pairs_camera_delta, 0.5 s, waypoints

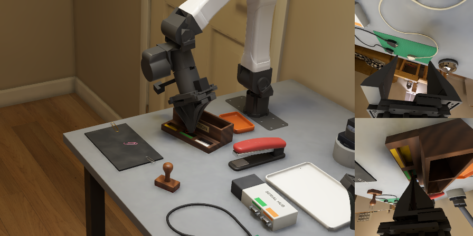R 32 25 1449, 31 94 12, 69 -31 66, 1. L 316 202 963, -55 77 33, 42 59 -69, 75. Camera 730, 4 -88 -47

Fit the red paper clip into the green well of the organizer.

R: position x=+1 y=+1 z=+1 rotation rx=+0.2 ry=+0.1 rz=-0.3 grip=+15 | L: position x=+0 y=+0 z=+0
